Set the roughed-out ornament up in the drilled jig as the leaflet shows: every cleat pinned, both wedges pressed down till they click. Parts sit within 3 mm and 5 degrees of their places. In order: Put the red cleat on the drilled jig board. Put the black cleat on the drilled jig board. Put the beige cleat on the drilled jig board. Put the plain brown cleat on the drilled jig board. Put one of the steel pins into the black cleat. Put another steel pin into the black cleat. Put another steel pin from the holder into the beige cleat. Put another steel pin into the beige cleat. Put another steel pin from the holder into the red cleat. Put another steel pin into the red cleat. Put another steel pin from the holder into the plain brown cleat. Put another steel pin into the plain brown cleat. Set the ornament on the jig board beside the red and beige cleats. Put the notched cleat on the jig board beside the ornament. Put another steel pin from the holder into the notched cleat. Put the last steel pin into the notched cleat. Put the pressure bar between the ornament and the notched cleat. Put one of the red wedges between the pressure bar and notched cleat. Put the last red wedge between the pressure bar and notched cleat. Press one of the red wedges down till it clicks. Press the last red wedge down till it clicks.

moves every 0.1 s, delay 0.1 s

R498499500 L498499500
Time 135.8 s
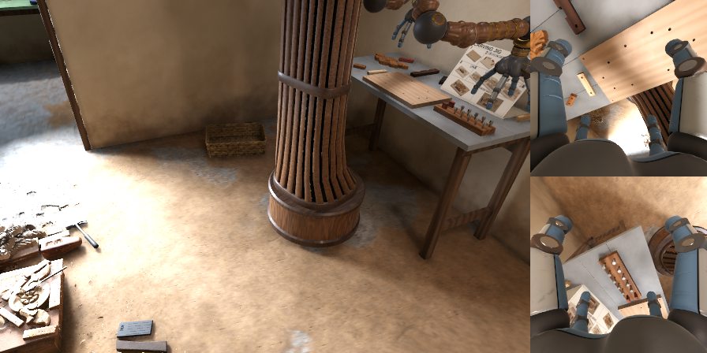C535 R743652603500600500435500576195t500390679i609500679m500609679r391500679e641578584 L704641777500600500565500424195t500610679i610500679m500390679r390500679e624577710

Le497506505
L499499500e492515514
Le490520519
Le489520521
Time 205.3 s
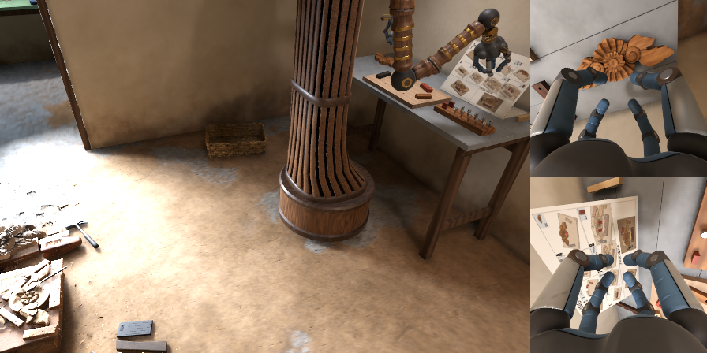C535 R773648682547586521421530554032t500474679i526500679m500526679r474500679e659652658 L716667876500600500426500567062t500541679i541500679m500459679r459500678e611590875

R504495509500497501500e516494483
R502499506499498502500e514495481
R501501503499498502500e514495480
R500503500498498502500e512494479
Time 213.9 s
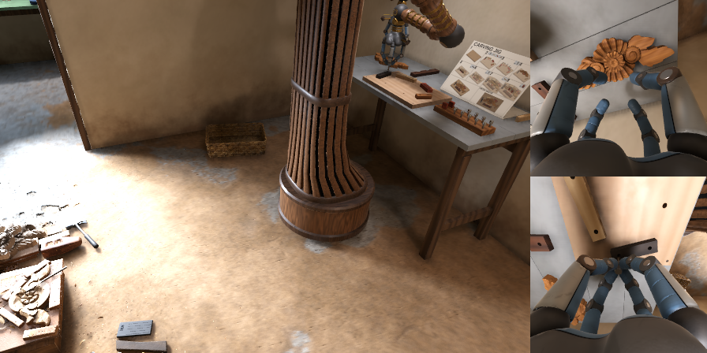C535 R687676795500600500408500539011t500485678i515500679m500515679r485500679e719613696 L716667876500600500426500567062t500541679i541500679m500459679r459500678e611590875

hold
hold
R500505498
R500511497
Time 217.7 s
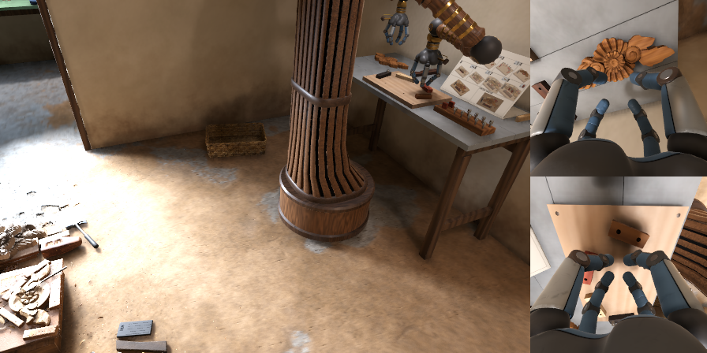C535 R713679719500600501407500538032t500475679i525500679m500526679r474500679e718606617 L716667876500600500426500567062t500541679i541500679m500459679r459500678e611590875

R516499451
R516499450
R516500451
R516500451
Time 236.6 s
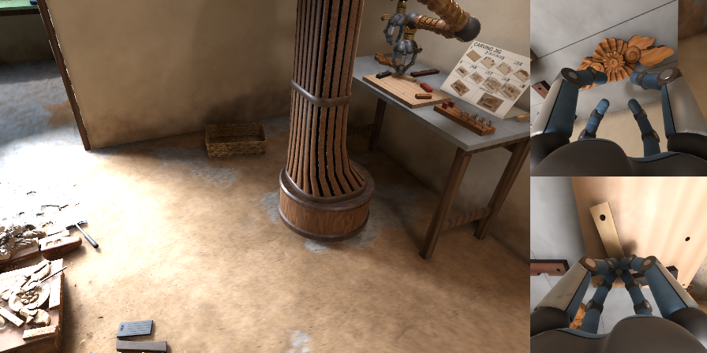C535 R704686787500600500408500538011t500486679i515500679m500516679r484500678e729604686 L716667876500600500426500567062t500541679i541500679m500459679r459500678e611590875

hold
hold
R499499498
hold
hold
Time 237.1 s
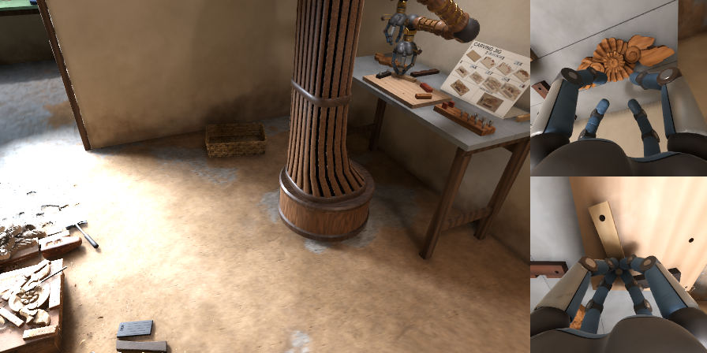C535 R704687787500600500408500538011t500486679i515500679m500516679r484500678e729604686 L716667876500600500426500567062t500541679i541500679m500459679r459500678e611590875

R499500499t500503498i496500498m500495498r504500498
Rt500501500i499500500m500499500r501500500
R500500499t500499500i501500500m500501500r499500500
Rt500498500i502500500m500502500r498500500
Rt500497499i502500499m500503499r498500499
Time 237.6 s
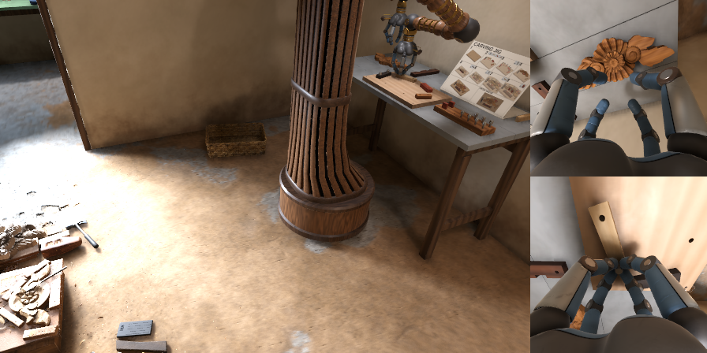C535 R704687787500600500408500538013t500484679i517500679m500517679r483500679e729604686 L716667876500600500426500567062t500541679i541500679m500459679r459500678e611590875

R499499499t500497500i503500500m500503500r497500500
R499491498t500490500i508500500m500509500r492500500
R500483497
R502482488i506500500m500506500
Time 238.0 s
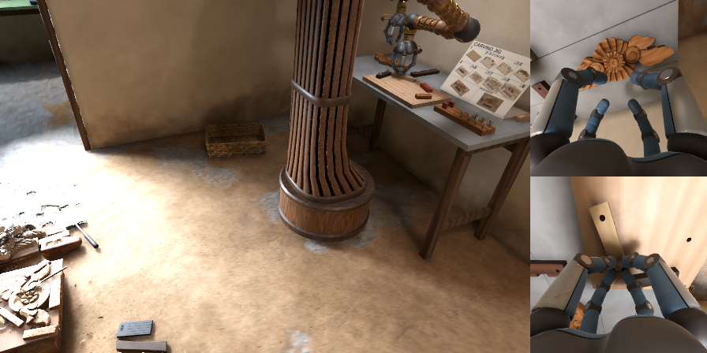C535 R704685787500600500408500538025t500478679i521500679m500522679r478500678e729604686 L716667876500600500426500567062t500541679i541500679m500459679r459500678e611590875

R505485477t500498500m500502500e509492481
R509490463
R511495452
R512499447
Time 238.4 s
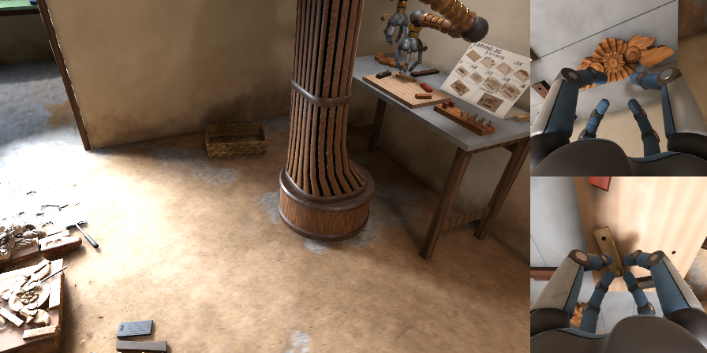C535 R707679774501600501408500538032t500474679i525500679m500526679r475500679e733601676 L716667876500600500426500567062t500541679i541500679m500459679r459500678e611590875

R513500446
R512500446e501493450
R512500447
R513500447
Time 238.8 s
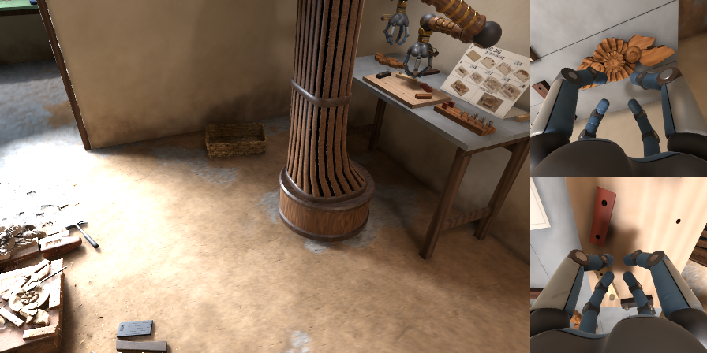C535 R713679748501600501408500538032t500474679i526500679m500526679r474500679e733599645 L716667876500600500426500567062t500541679i541500679m500459679r459500678e611590875

R513500446
R513500446
R512500446499500501500
R513500446
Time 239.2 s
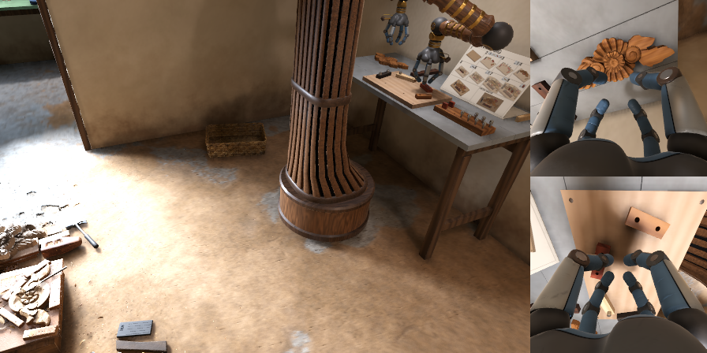C535 R718680727500600501408500538032t500474679i526500679m500526679r474500679e730595627 L716667876500600500426500567062t500541679i541500679m500459679r459500678e611590875

R513500447
R512500447
R512500447
R512499447
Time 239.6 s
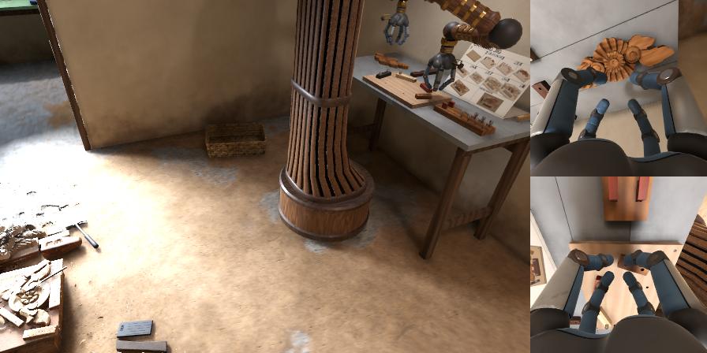C535 R725680701500600501408500538032t500474679i526500679m500526679r474500679e720585599 L716667876500600500426500567062t500541679i541500679m500459679r459500678e611590875

R512500447
R512500447
R513499447
R513500447
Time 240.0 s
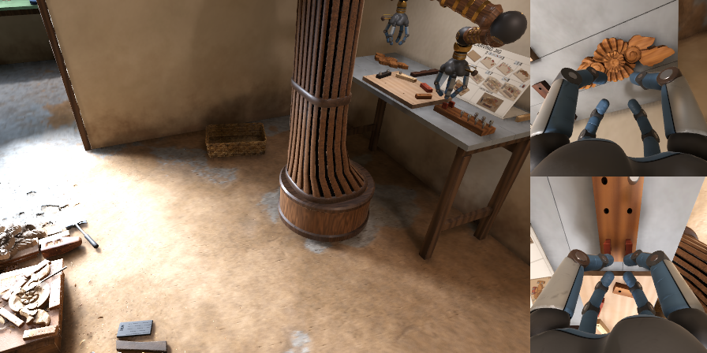C535 R730680680500600501408500538032t500474679i526500679m500526679r474500679e711577585 L716667876500600500426500567062t500541679i541500679m500459679r459500678e611590875

R512500448
R511501450
R510503455
R508506467
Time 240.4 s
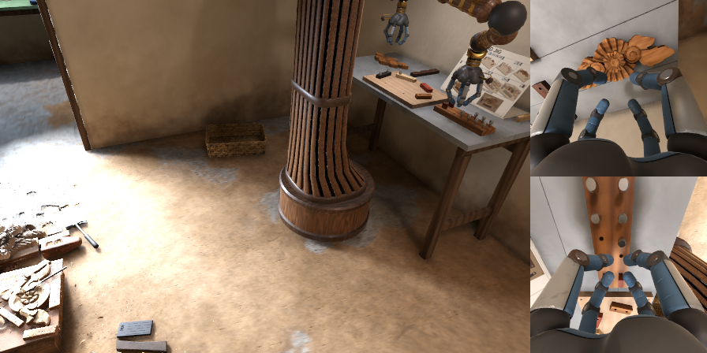C535 R735680657500600500408499538032t500474679i526500679m500526679r474500679e698567571 L716667875500600500426500567062t500541679i541500679m500459679r459500678e611590875

R504507480
R502505490
R500501497
hold
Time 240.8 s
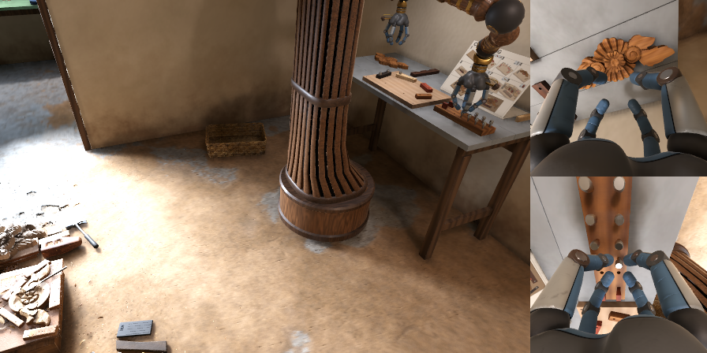C535 R738683649499600500408499538032t500474679i526500679m500526679r474500679e693565568 L716667875500600500426500567062t500541679i541500679m500459679r459500678e611590875

hold
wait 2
R499499501
R498499501
R498500501
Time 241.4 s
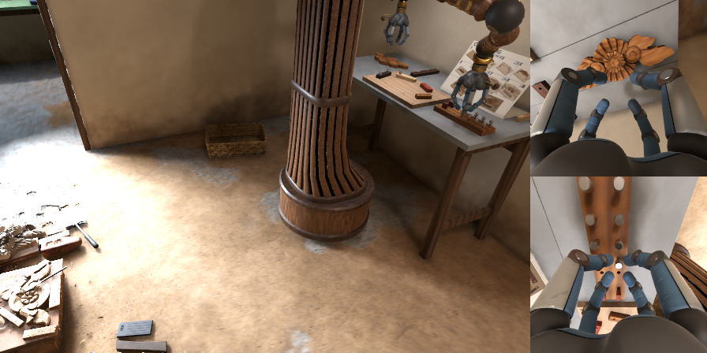C535 R737683650500600500408500538032t500474679i526500679m500526679r474500679e693565568 L716667875500600500426500567062t500541679i541500679m500459679r459500678e611590875

hold
hold
hold
R499504499t500505500i495500500m500495500r505500500
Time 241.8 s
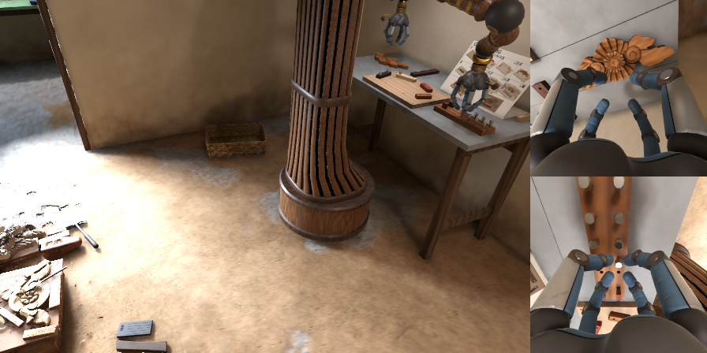C535 R737683650500600500408500538032t500474679i526500679m500526679r474500679e693565568 L716667875500600500426500567062t500541679i541500679m500459679r459500678e611590875

R500509499
R500511500t500505500i495500500m500495500
R499510500t500505500i495500500m500495500r505500500
R499505500t500505500i495500500m500495500r505500500
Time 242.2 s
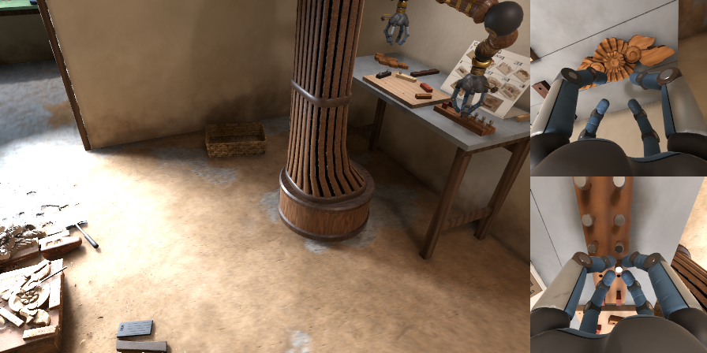C535 R737687650499600500408499538022t500479679i521500679m500521679r479500679e693567568 L716667875500600500426500567062t500541679i541500679m500459679r459500678e611590875

Rt500505500i495500500m500495500r505500500
R499499500t500505500i494500500m500494500r505500500
Rt500505500i494500500m500494500r505500500
Rt500502499i497500499m500497499r502500499
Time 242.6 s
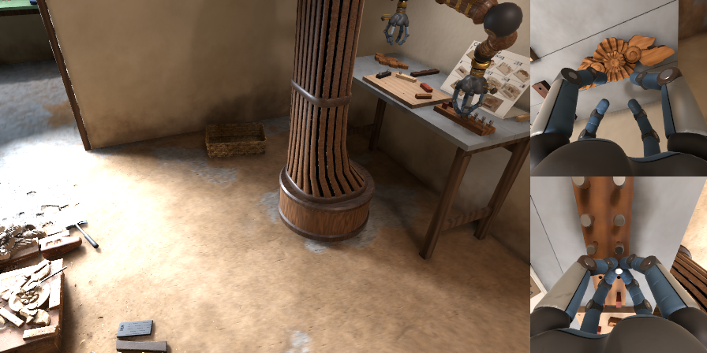C535 R737688650500600500408500538013t500484680i516500680m500517680r484500680e693568569 L716667875500600500426500567062t500541679i541500679m500459679r459500678e611590875

R499499500t500504496i493500495m500493495r507500495
R499492500t500506495i490500493m500490493r510500493
R499482500i491500494r509501495
R499474504t500506497m500491495
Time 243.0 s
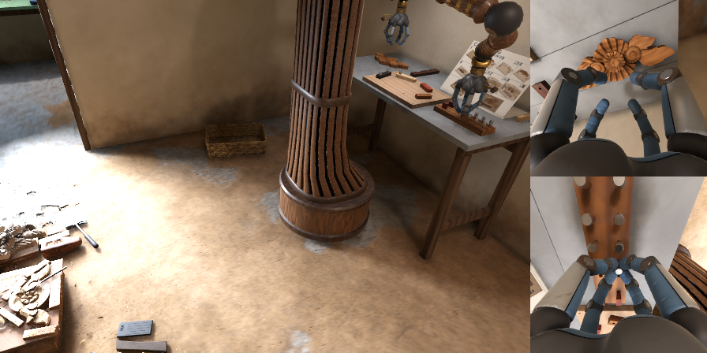C535 R737685650500600500408500538011t500485678i515500679m500515679r485499678e693567568 L716667875500600500426500567062t500541679i541500679m500459679r459500678e611590875

R497472512
R494478528
R492486543
R491493550
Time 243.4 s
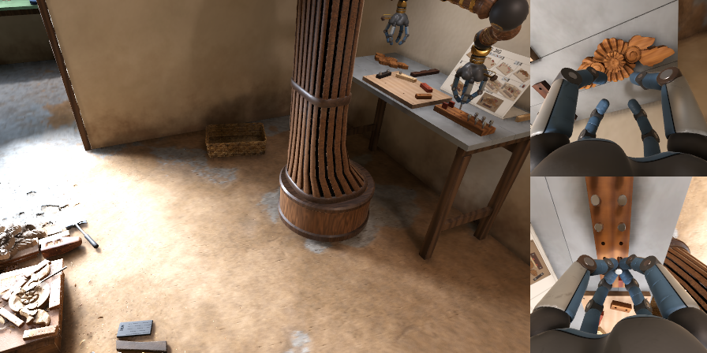C535 R736675659500600500408500538011t500485678i515500678m500515679r485500679e696562569 L716667875500600500426500567062t500541679i541500679m500459679r459500678e611590875

R491497552
R491498552
R490498552
R489498552
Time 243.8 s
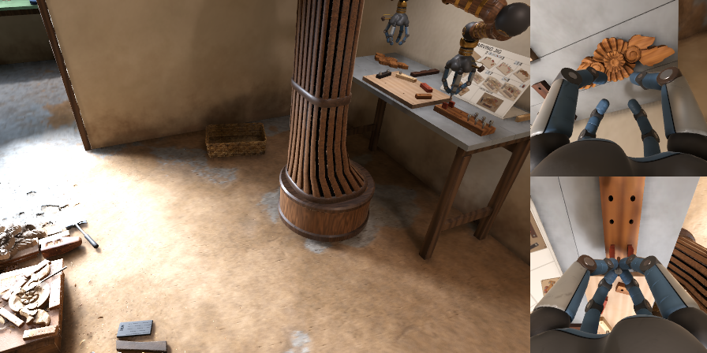C535 R732674682500600500408500538011t500485678i515500678m500515679r485500679e711570582 L716667876500600500426500567062t500541679i541500679m500459679r459500678e611590875

R490498552
R491498551
R491498551
R490499551
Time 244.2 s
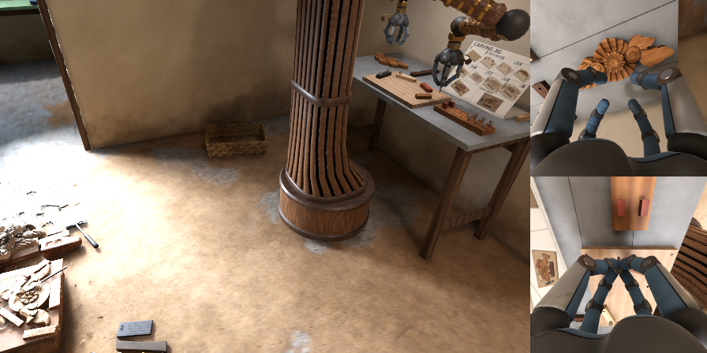C535 R728673705499600500408500538011t500485678i515500678m500515679r485500679e724579601 L716667876500600500426500567062t500541679i541500679m500459679r459500678e611590875

R491498551
R491498551
R490498551
R490498551
